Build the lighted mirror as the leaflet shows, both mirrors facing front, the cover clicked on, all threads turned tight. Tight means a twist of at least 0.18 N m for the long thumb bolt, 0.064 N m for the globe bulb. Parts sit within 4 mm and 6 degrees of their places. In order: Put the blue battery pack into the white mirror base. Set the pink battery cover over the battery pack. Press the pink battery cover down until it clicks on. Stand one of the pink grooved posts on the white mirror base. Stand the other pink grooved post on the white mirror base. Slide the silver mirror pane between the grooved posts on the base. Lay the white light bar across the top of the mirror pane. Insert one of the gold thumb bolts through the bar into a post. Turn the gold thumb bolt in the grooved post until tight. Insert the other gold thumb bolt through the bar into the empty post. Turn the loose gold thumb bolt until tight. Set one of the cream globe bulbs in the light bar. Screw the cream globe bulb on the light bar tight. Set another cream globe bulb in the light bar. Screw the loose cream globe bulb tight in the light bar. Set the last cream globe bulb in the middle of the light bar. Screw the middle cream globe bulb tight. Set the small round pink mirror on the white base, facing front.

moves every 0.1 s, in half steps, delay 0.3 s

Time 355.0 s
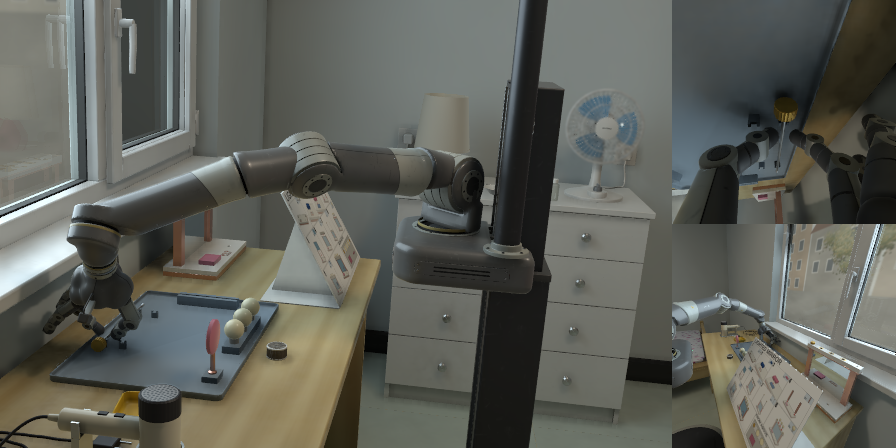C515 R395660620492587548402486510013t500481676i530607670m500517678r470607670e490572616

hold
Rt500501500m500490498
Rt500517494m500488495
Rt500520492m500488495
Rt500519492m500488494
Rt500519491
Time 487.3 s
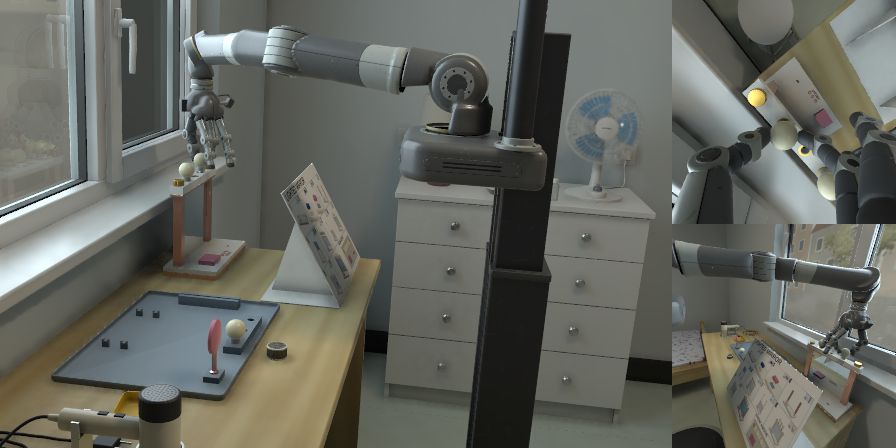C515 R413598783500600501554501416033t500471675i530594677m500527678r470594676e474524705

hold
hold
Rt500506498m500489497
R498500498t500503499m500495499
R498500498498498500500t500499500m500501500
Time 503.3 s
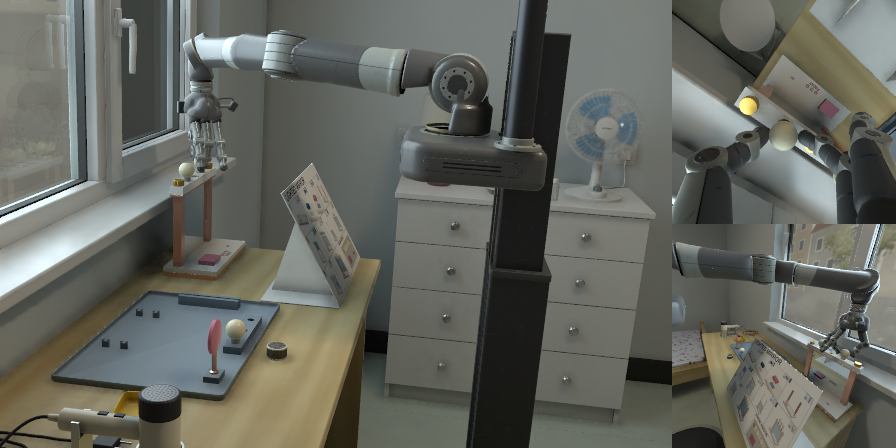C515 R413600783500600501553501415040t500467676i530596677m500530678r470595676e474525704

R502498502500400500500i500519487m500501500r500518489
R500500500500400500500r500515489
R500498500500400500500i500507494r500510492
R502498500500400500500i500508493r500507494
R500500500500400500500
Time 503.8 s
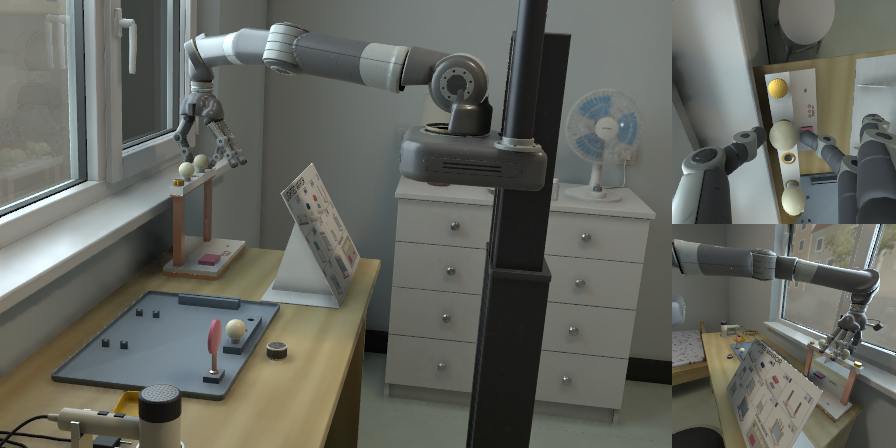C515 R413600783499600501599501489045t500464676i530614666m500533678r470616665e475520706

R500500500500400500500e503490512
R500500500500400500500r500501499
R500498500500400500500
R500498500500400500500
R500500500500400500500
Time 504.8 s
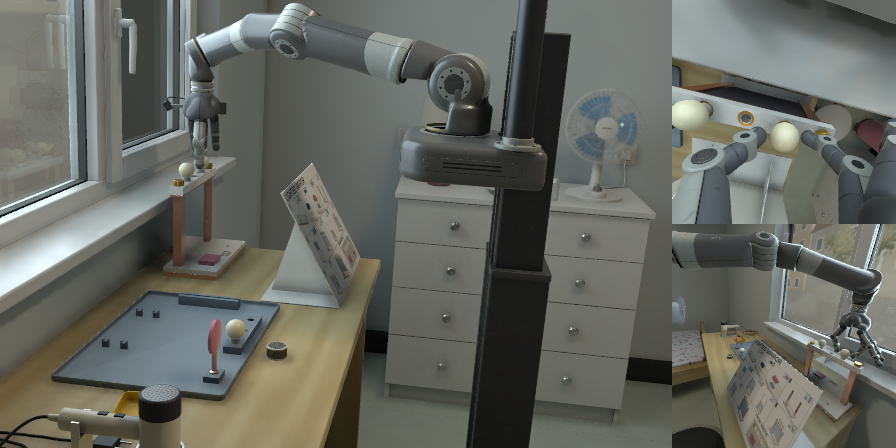C515 R413600783500600499474501596045t500464676i530624657m500533678r470624657e479512712

R502498500500404500500
R500498500500424500500
R498500500500450500500
R500500500500478500500
hold
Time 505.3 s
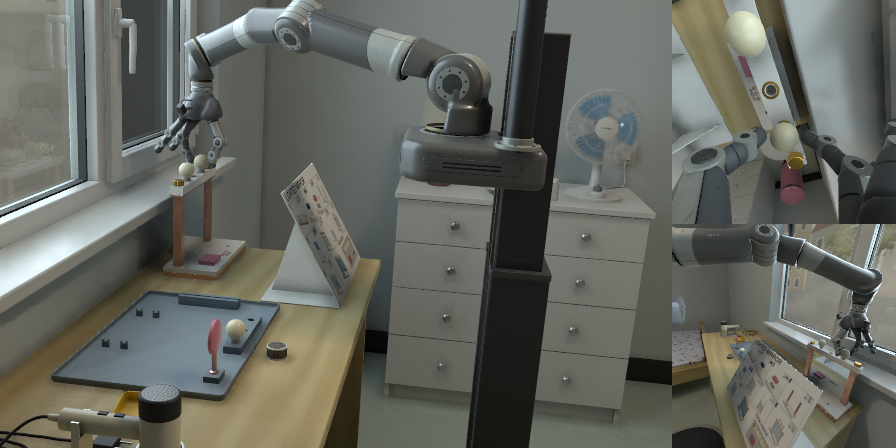C515 R413599783500600499406500534045t500464676i530624657m500533678r470624657e481508715

hold
hold
Rt500505500m500495500
hold
Rt500505500m500495500
R500500500500502500500t500505500m500495500
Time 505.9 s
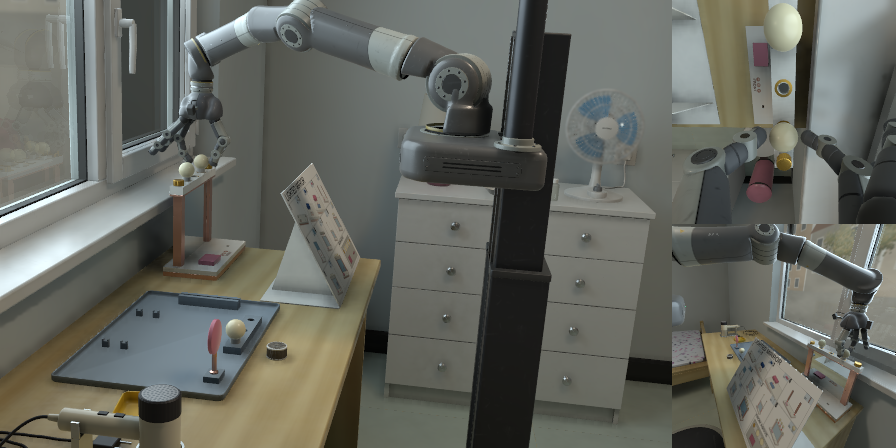C515 R413600783500600499402500519045t500464676i530624657m500533678r470624657e482508716

Rt500501500m500499500
R500500500500504500500t500504499i500498502m500494498r500498502
R500500500500522500500t500507498i500493506m500489497r500493506
R500500500500546500500t500509497m500487496r500493506e493510490
R500500500500572500500i500492506r500492506
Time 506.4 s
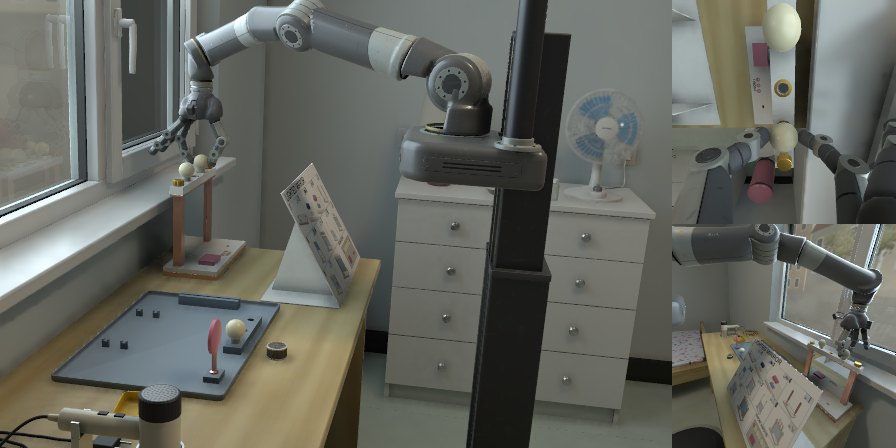C515 R413599783500600499402500520037t500469676i530624657m500529678r470624657e481508716

R500500500500590500500t500509497i500492506m500486496r500492506
R502500500500598500500i500492506r500492506
R502500500500602500500t500509498i500492505r500492505
R500498500500602500500i500492505r500492505
R502498498500600500500i500492505r500492505
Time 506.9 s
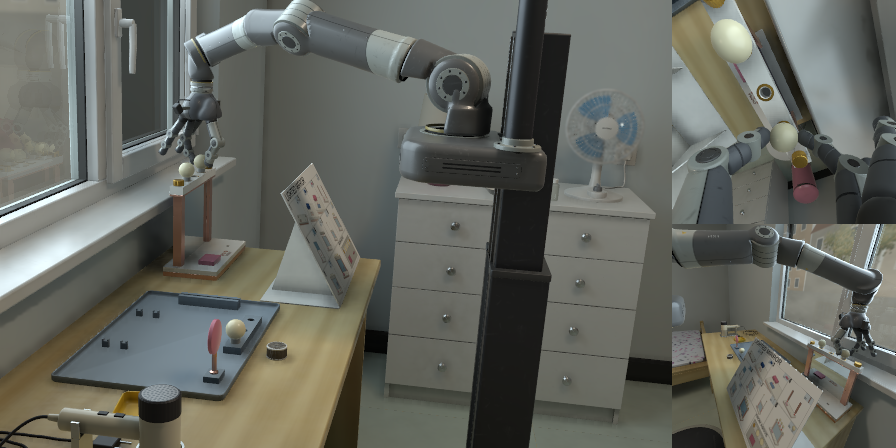C515 R413600783500600499432500573034t500470676i530614666m500528678r470614666e479511713

R502500498500600500500i500492505r500492505e489516483
R500500498500602500500i500493504r500493504
R500502498500602500500
R500502498500600500500
R500502498500602500500
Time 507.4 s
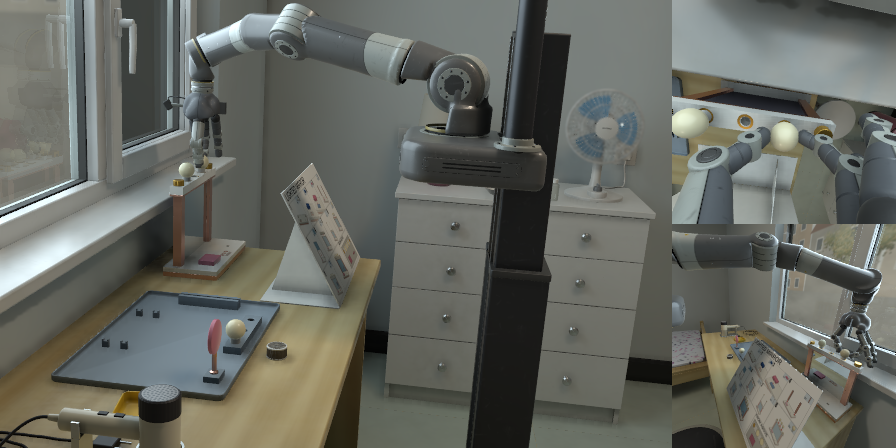C515 R413599783500600500522500598034t500471676i530602673m500528678r470602673e477514709

R500504498500602500500t500507498i500498500r500498501
R500506498500602500500e491524488
R500506498498600500500i500498501
R498508500500596500500t500503499m500492498
R498508500500588500500i500505498m500494498r500504497
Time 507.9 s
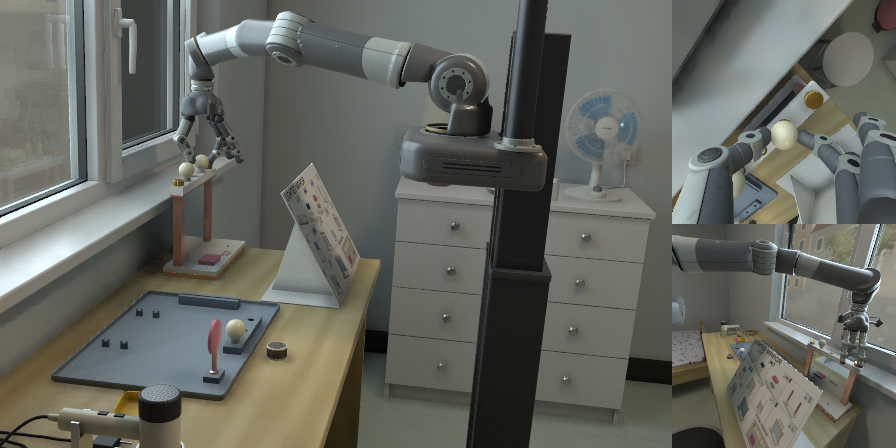C515 R413599783499600500593500537032t500472675i530597675m500527678r470598675e475518706

R498508498498578500500i500508496r500507496
R498508498500568500500i500509495m500493499r500509495
R502508502500556500500i500507496r500507496
R500508500500546500500
R502508502500544498500i500503498r500503498e498518502
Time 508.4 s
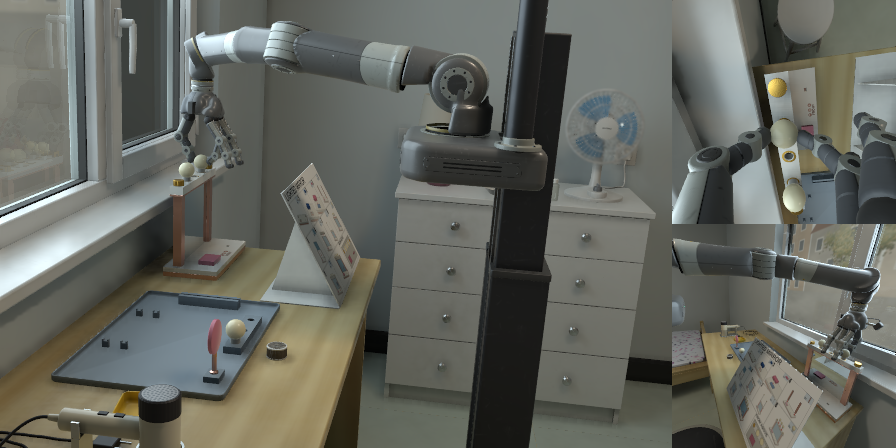C515 R413599783500600500590501456032t500472675i530602673m500527677r470602673e474522705

R502506502500544500500e496516500
R504506504500542500500
R504506504500540500500
R504506502500526498500
R504506502
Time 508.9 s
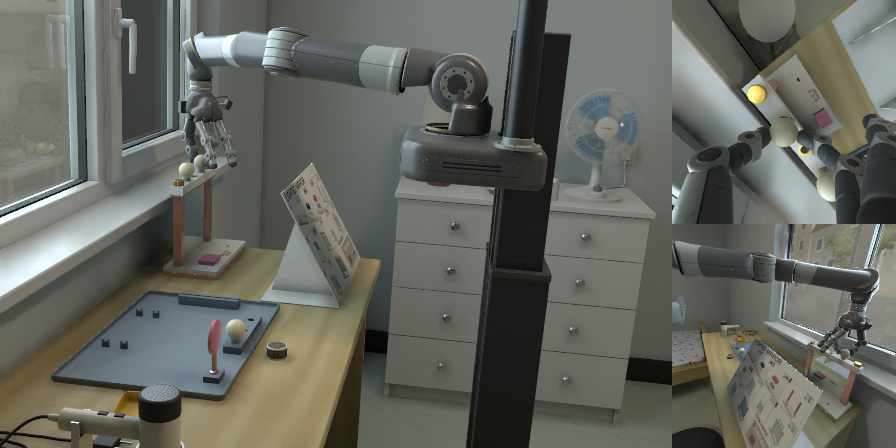C515 R413599782499600501562501421032t500471675i530608669m500527678r470608669e474525704

hold
hold
R500500500500500500500
hold
hold
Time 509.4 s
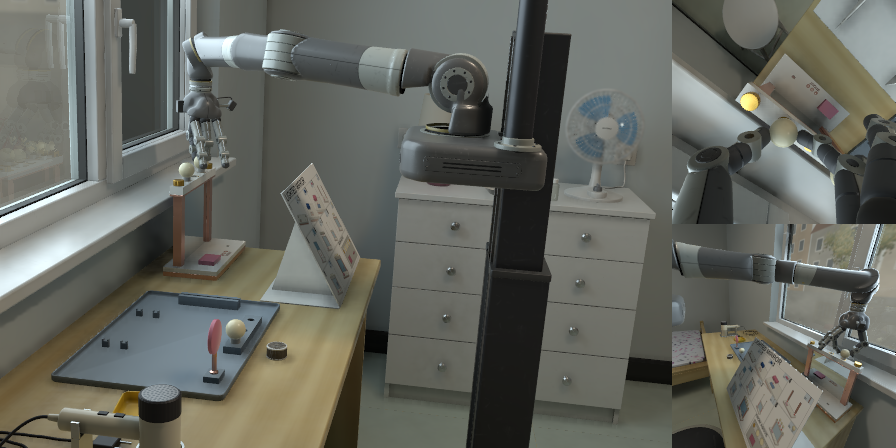C515 R413599782500600501549501413032t500471675i530608669m500527678r470608669e474526705

hold
R500500500
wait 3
R502502502t500503500m500495499
R506504504500498500500t500501500m500499500
Rt500499500m500501500
Rt500498500m500502500
Rt500496500m500504500
Rt500495500i500501499m500505500r500501499
Rt500494500i500508494m500505500r500508494
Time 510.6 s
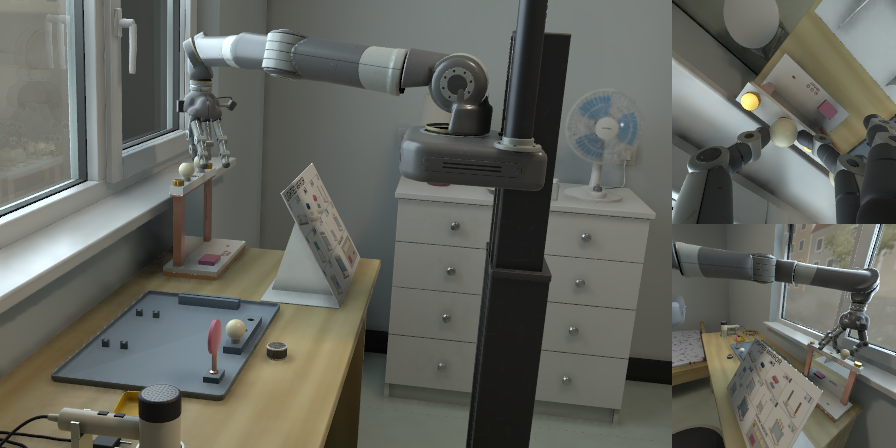C515 R413599783500600501550501414034t500470676i530608669m500528678r470608669e474525704

Rt500497500i500512491r500512492
R500496500i500511492r500511492
R500480500i500508494r500508494
R500460498i500506496r500505496
R498444490500496502500
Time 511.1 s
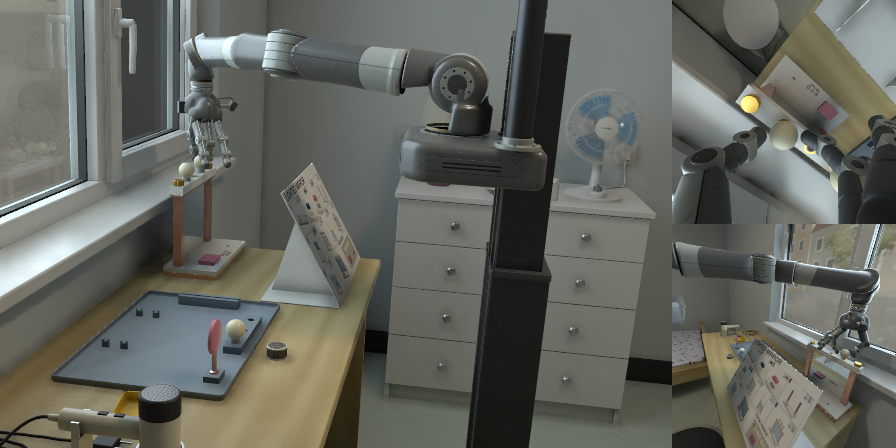C515 R413599783500600501550501413046t500464676i530617663m500534678r470618663e474525705

R497438480500494504500i500502498
R495454448502488508500r500500499
R492476418501484512500e485462389
R491492395503480516500r500502498e488468371
R493498394505476516500r500503497
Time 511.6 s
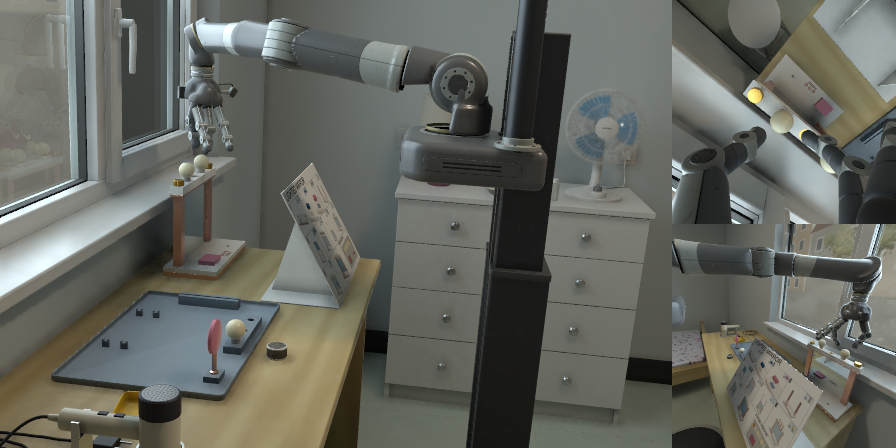C515 R413587780497600501553502415047t500464676i530624658m500534678r470624658e473516696

R497500394505474516500r500503497
R499500394505474518500r500505496
R503502392507472518500e528470385
R509500394509470516500r500505496e536474388
R513500397511470517500r500504497
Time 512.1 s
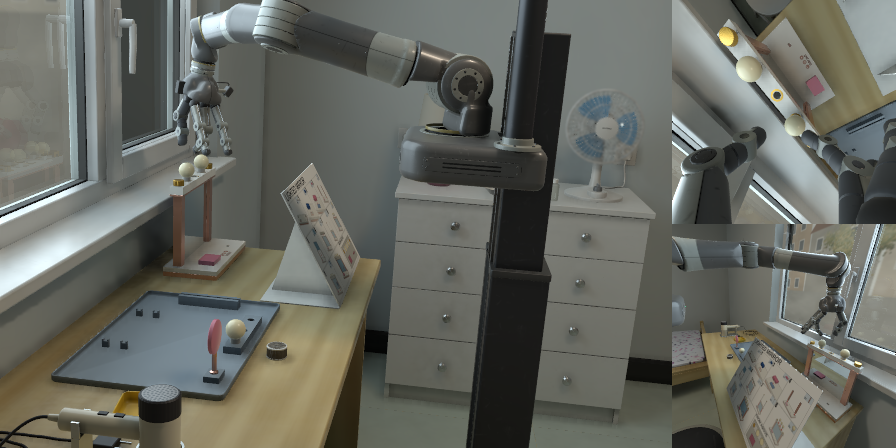C515 R410585751480598503569516429047t500464676i530624657m500534678r470620661e474506661

R515500399511470517500r500501498
R519500401513470515500
R523500401513470511500r500501499e557482411
R525502401514470509500r500505496e560488415
R527502401516468509500r500505496e566490419
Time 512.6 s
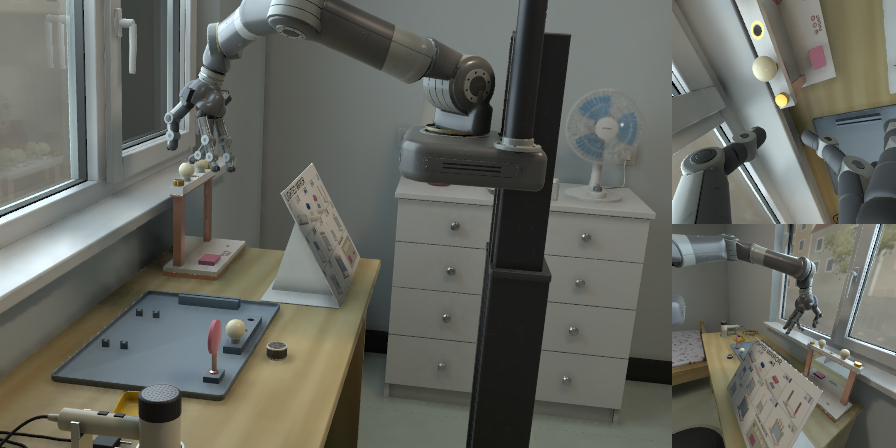C515 R413585722462592504581536454047t500464676i530624657m500534678r470623658e487498632

R529500401516468505500r500502498e570492423
R529500399516468503500e574494428
R529502399516468499500r500501499e575498434
R529504401516468495500e575500440
R531510403516468493500e573502448
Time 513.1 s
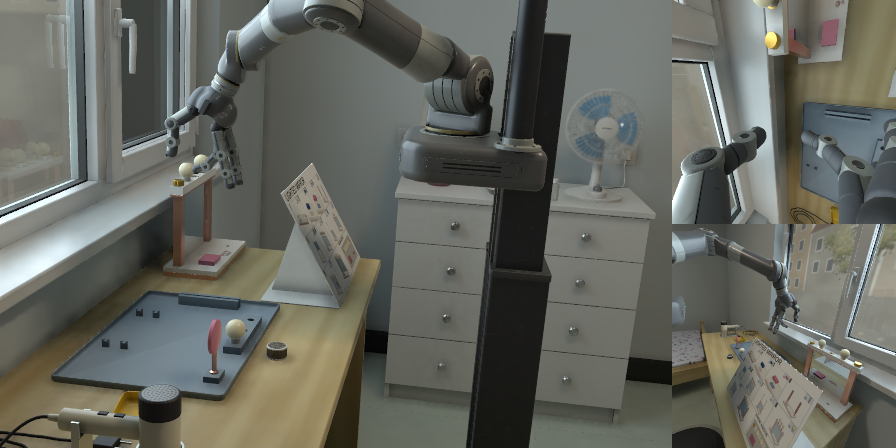C515 R420585695453588505587547486047t500464676i530624657m500534678r470624658e506495609

R533518406514468491500e566508455
R533526408513468487500
R534534412511468485500
R536544418511468485500
R538552424509470482500
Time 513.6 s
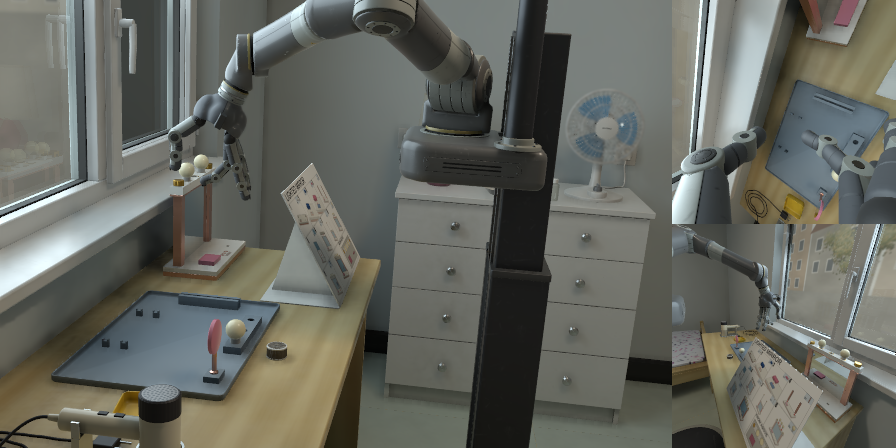C515 R429588667457590505589541521047t500464676i530624657m500534678r470623658e525497595

R540560430507470480500
R539566436507470478500
R541572442505470478500e505528488
R541576444503472478500e501530488
R541580444503474480500
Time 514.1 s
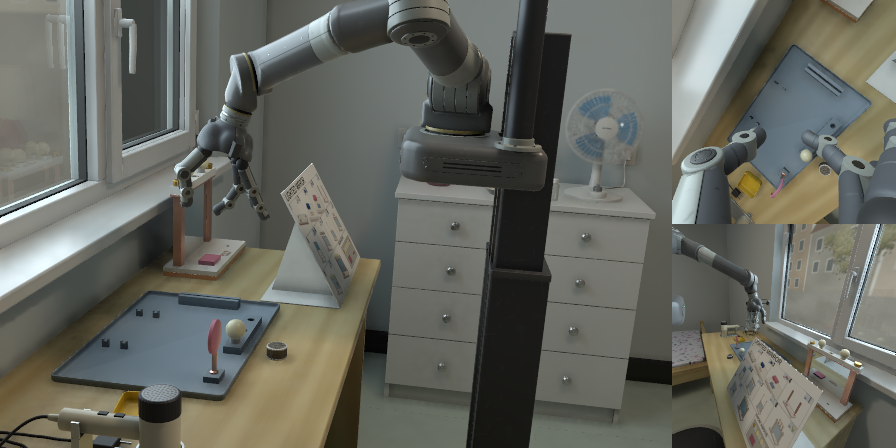C515 R440602646471596503583524550047t500464676i530624657m500534678r470624658e534501589

R541578446501474480500
R539572450499478482500
R534566454499482486500
R530558463499486488500
R523548471498490490500
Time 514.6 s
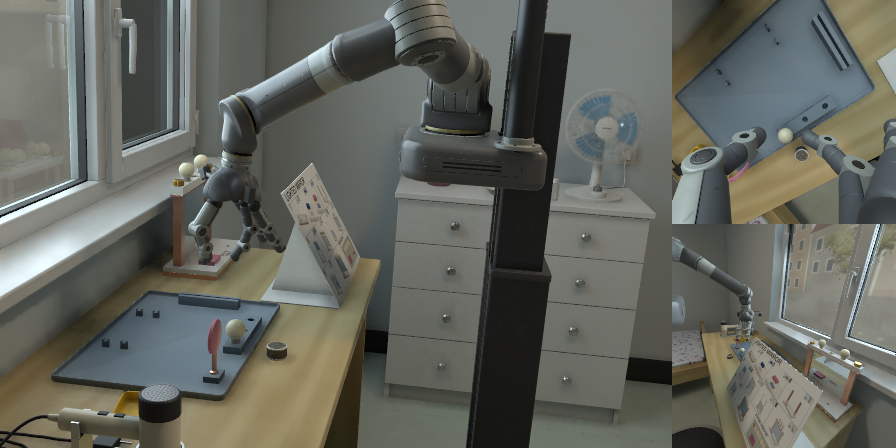C515 R451624630490599501570506571047t500464676i530624657m500534678r470624658e534509587

R515538483498492494500e500526494
R508532490500494496500e498524496
R502516494e496510500
R500504500e498504500
R500500500498500500500
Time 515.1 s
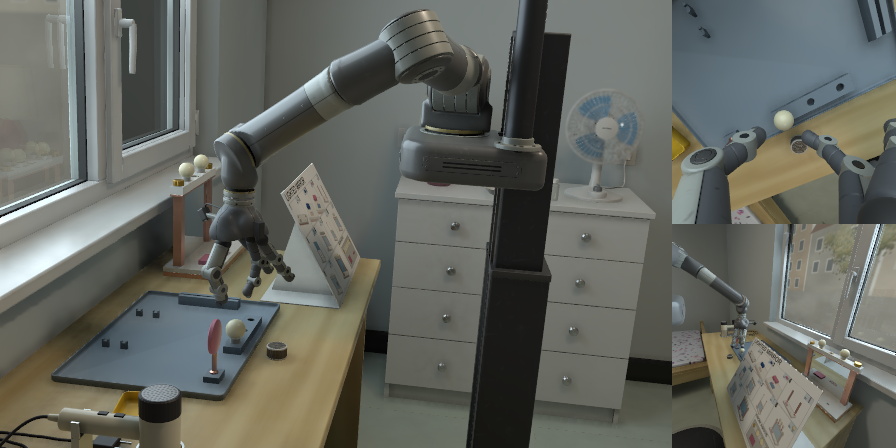C515 R458638622499600500562500579047t500464676i530624657m500534678r470624658e534516585

hold
hold
hold
hold
R502514502
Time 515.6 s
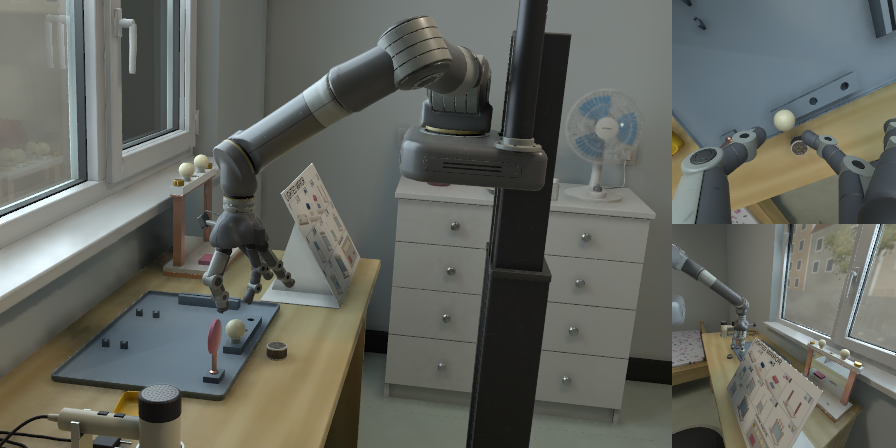C515 R458639621500600500561500579047t500464676i530624657m500534678r470624658e533516585

R500528502
R500536502
R500538502502500500500
R500536502
R500532500
R500524500
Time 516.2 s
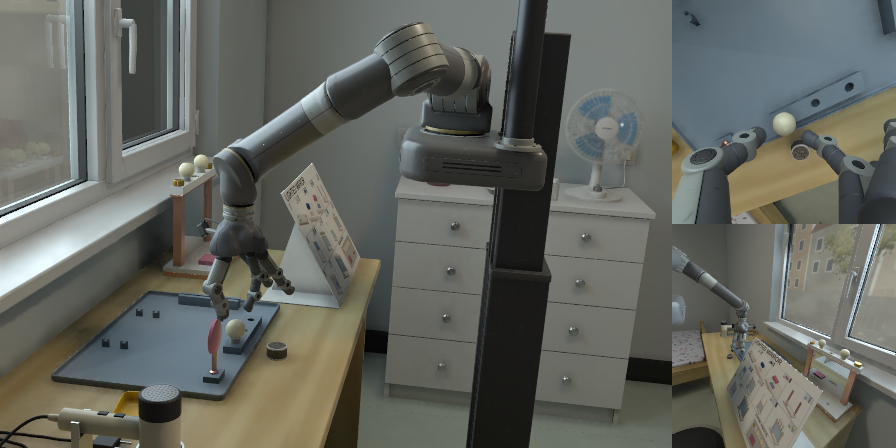C515 R458646621500600500561500579047t500464676i530624657m500534678r470624658e531522585

R502516500
R502508500
hold
hold
Rt500504500m500495500r500501499
